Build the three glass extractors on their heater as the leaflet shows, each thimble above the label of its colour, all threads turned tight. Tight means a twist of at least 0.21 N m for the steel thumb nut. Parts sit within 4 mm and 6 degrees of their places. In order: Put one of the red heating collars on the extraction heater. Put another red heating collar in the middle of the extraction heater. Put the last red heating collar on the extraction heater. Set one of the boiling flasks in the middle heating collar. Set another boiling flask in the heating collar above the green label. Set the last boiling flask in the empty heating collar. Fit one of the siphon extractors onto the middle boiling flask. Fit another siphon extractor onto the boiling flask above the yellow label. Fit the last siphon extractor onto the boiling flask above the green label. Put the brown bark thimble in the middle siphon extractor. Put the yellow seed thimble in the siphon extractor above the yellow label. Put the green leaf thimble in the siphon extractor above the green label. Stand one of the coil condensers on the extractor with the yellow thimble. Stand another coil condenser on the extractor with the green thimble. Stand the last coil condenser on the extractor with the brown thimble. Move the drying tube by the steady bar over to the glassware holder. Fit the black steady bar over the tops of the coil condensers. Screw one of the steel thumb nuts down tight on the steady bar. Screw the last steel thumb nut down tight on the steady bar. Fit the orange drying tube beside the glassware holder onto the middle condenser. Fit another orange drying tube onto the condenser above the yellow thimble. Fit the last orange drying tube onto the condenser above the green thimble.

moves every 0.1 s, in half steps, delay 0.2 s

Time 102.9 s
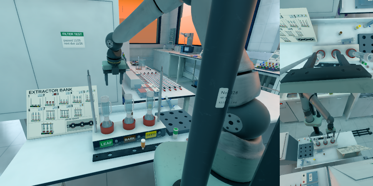C521 R467559434490594532596501529066e541465368

R532576578497552500500
R532590575500542500500
R531598568503528500500
R530602561503516500500
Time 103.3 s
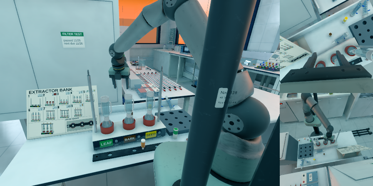C521 R474573452504595530599500486066e532474379

R527602558504508499500
R525600554e483560551
R520586542503498500500e490552544
R517570534503498500500e491542531
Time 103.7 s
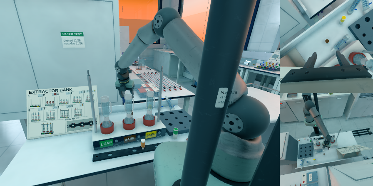C521 R481596465509595531596500474066e526487390

R510548521504498499500e493530518
R506528511503498500500e496518510
R503512506
hold
